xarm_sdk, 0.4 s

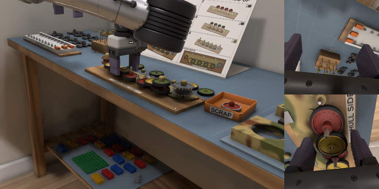R 402 -293 46, 0 0 -100, -98 20 0, 61. L 448 18 180, 0 0 -100, 0 100 0, 94. Base. Camera -296 -889 323, 74 56 -37, 61 -79 4
right.set_servo_cartesian([402.4, -293.4, 46.3, -180.0, 0.0, -101.8])
right.set_gripper_position(551)
left.set_servo_cartesian([448.4, 17.6, 180.5, 180.0, 0.0, -180.0])
left.set_gripper_position(850)
base.move(0.0, 0.0, 0.0)

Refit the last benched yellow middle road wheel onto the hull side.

right.set_servo_cartesian([430.1, -339.4, 88.3, -180.0, 0.0, -101.8])
